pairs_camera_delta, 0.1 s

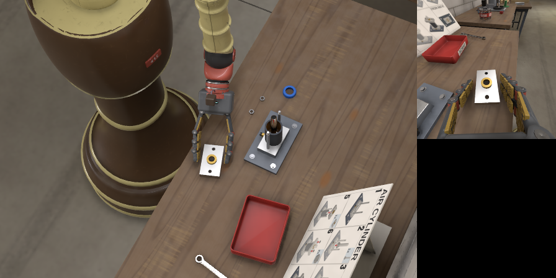R 10 44 1909, -7 97 21, -99 -10 14, 70. Camera 1767, -8 -43 -90

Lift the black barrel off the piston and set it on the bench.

position x=-1 y=-6 z=-13 rotation rx=+0.0 ry=+0.0 rz=+0.0
